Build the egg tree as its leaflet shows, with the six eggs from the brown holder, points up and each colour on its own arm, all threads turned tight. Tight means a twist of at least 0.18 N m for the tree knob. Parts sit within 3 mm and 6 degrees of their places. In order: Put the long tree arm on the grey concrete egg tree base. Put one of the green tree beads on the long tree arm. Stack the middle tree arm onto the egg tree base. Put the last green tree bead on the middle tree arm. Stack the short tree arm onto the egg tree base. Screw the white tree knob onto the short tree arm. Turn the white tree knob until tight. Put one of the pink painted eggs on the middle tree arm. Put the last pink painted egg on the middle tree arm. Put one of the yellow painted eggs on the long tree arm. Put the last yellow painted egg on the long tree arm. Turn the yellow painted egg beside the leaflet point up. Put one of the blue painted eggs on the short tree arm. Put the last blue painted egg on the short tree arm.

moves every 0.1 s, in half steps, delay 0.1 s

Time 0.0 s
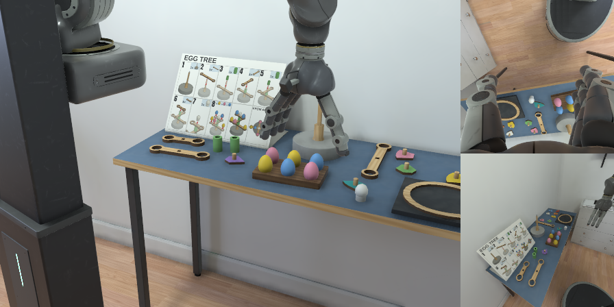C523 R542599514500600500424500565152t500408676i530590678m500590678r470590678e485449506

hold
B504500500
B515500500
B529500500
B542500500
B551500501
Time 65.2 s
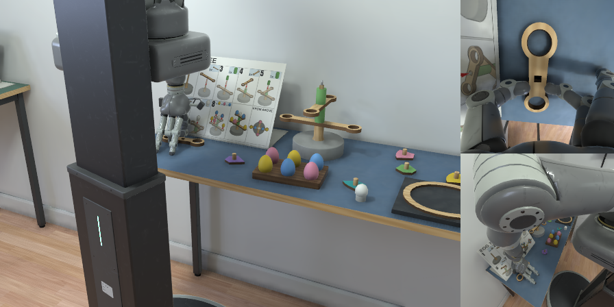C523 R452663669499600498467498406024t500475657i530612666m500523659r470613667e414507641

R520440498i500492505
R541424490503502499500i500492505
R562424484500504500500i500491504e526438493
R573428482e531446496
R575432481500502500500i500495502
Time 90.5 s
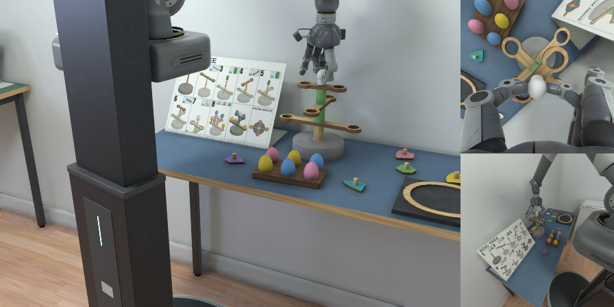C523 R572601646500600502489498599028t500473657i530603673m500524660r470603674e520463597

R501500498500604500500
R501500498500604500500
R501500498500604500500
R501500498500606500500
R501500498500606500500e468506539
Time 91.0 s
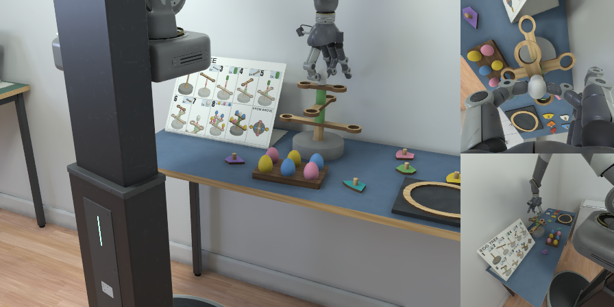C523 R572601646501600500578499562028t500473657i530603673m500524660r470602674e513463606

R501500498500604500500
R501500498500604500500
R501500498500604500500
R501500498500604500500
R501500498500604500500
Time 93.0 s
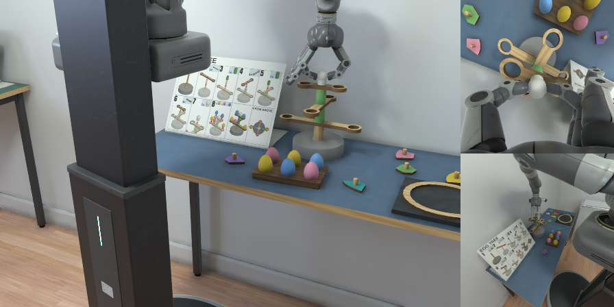C523 R572601646499600501401499512028t500473658i530603673m500524660r470602674e484489642

hold
hold
Rt500506497i500504498m500489495r500505497
Rt500502499i500501499m500496499r500502499
Rt500499500i500501500m500501500r500500501
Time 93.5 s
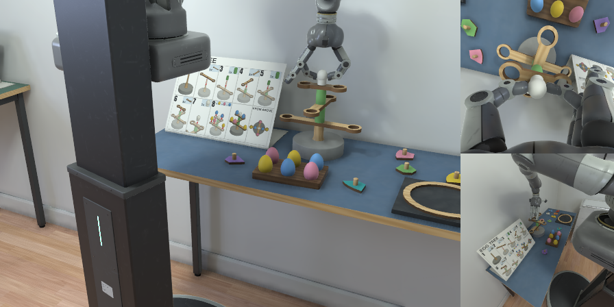C523 R572601646499600501402499522028t500473658i530605672m500524660r470603674e483491643

R500498500500496500500t500498500i500499501m500502500r500499501
R500500500500474500500t500496500m500503500
R500500500500446500500t500495500m500503500r500499501
R501500498500420500500i500503498m500503500r500504498
R500500500500404500500t500498500i500510493r500511493
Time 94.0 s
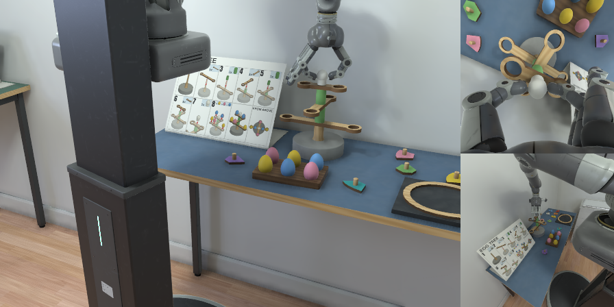C523 R572601645499600501400499493036t500469658i530604673m500529661r470602674e485488642

R500500500500396500500i500511492r500512492
R499500502500396500500i500511492r500516488
R500498500500396500500i500511491r500510492
R500498500500396500500i500509492r500506495
R500500500500396500500i500507494m500500499r500505496
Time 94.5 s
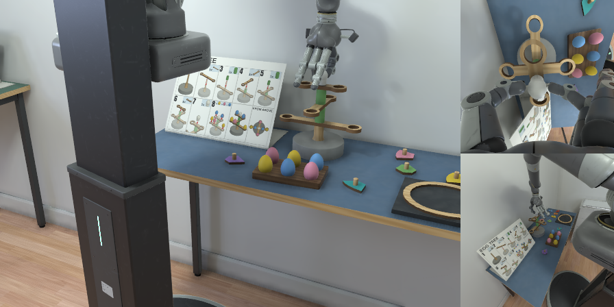C523 R572601645499600499451499413039t500467657i530619662m500530661r470615665e491478634

R500500500500396500500
R500500500500396500500r500505496
R499500497500396500500r500505496
R499500497500396500500r500505496
R500498500500396500500r500505496
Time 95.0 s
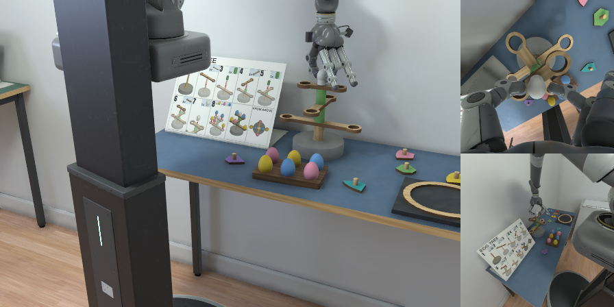C523 R572601645501600499548499412039t500467658i530625657m500530660r470619662e498470625

R500498500499396502500r500505496
R500500500499396502500
R500500500500396500500
R500500500500398500500
R500500500500398500500r500502498
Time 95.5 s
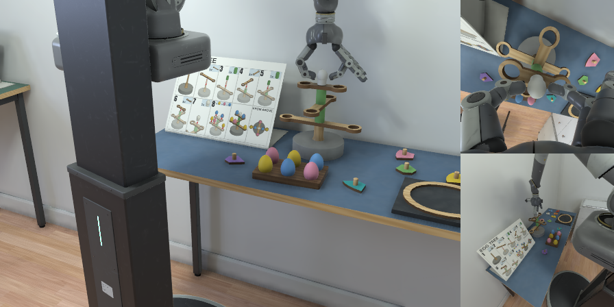C523 R572601645502600499600498494039t500467658i530625657m500530660r470623659e506465616

R500500500501396503500
R498500499499396502500
R500500500500396500500
R500500500500396500500r500503497
R500498500500396500500
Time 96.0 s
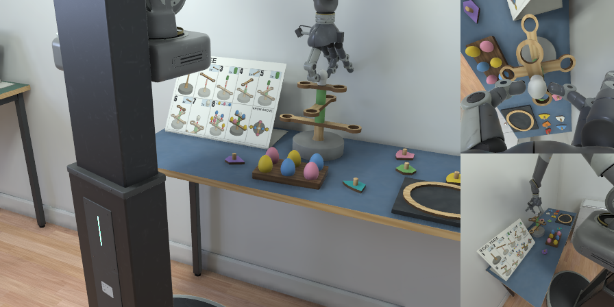C523 R572601646502600500559499581039t500467658i530625657m500530660r470623659e513463606

R500500500500396500500
R500500500499396502500e525502471
R498500499499396502500
R500500500502398501500
R501500498502398501500
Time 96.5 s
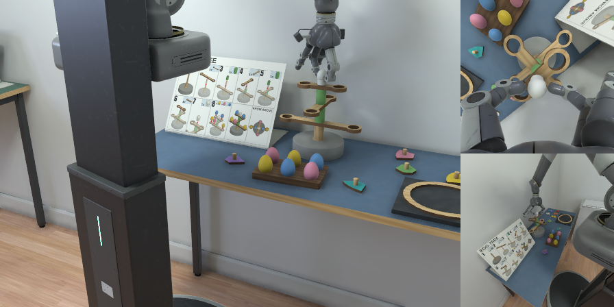C523 R572601646500600501463499593039t500467658i530625657m500530660r470622659e520463597

R501500498500396500500
R500500500500396500500
R499500502500398500500
R500500500500414500500
R500500500500434500500
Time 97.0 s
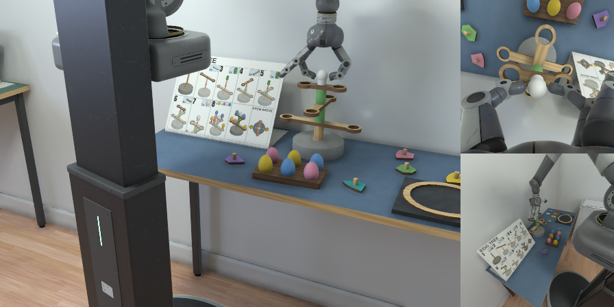C523 R572601646499600501402499521039t500467658i530625657m500530660r470622659e527465588

R500500500500464500500
hold
R500500500500500500500
hold
Rt500505500m500496500r500502498
Rm500495500
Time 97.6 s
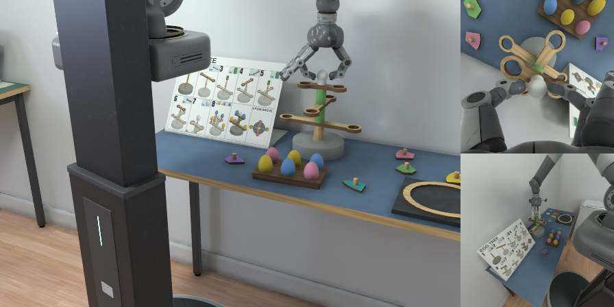C523 R572601645499600501400499498039t500467658i530625657m500530660r470622659e529466586

Rt500505500
Rt500503500m500495500r500503497
Rt500498500m500499500
Rt500501499i500498502m500495498r500502498
R500500500500504500500t500504497i500494505m500490495r500498502
R500500500500526500500t500507497i500492507m500487494r500494505
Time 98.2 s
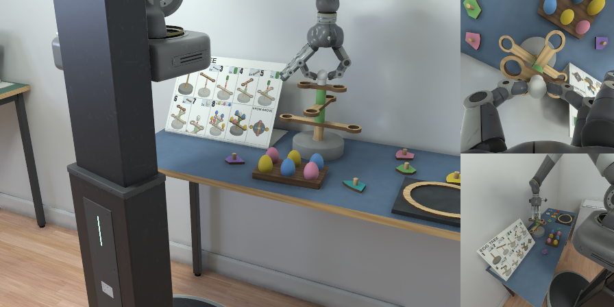C523 R572601645499600501400499498031t500471657i530624658m500525660r470620661e529466586

R500500500500554500500i500492506r500492506
R500498500500580500500t500508498i500492506m500487495r500492506
R502498501500596500500i500492506r500494504
R500498500500604500500i500492505r500494504
R500500500500606500500i500492505r500495503
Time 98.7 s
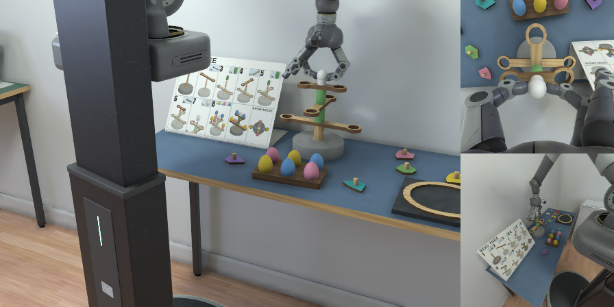C523 R572601646499600501421499561028t500473657i530612667m500524660r470610669e526464590

R500500500500604500500i500494504m500486494r500494503
R501500498500604500500t500507497i500493504r500495503e471494536
R501500498500604500500r500495503
R501500498500604500500i500497502r500494503
R501500498500604500500i500497501r500497502
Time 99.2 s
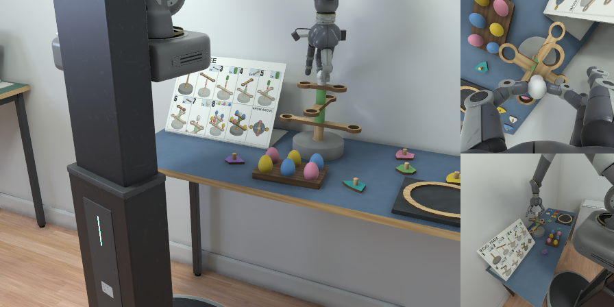C523 R572601646501600501509499600028t500473657i530601674m500524660r470602673e518462599

R501500498500604500500r500498501
R501500498500604500500i500499500r500498501
R501500498500604500500i500497501r500499500
R501500498500604500500
R501500498500606500500i500496502r500499500
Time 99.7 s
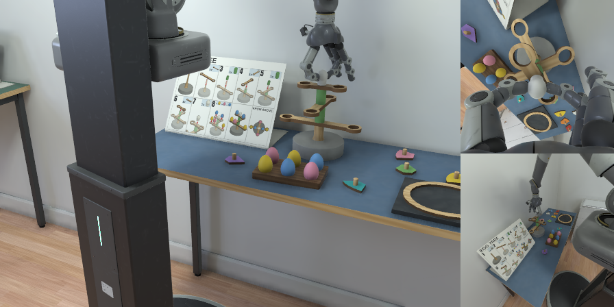C523 R572601646501600500589499545028t500473657i530598675m500524660r470598675e511463609

R499500497500604500500r500498501
R499500497500604500500
R499500497500604500500r500497501
R499500497500604500500
R499500497500604500500
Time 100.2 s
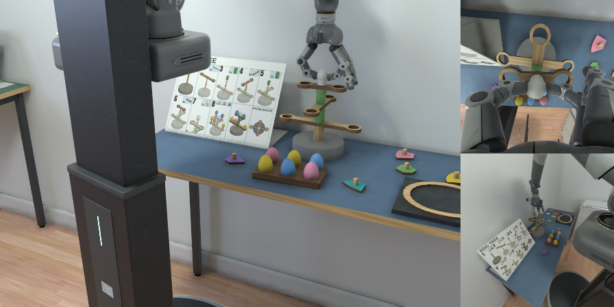C523 R572601646501600499586499449028t500473657i530595677m500524660r470595676e504466618

R500500500500604500500
R500500500500604500500
R498500499500604500500
R500500500500604500500
R500500500498604499500
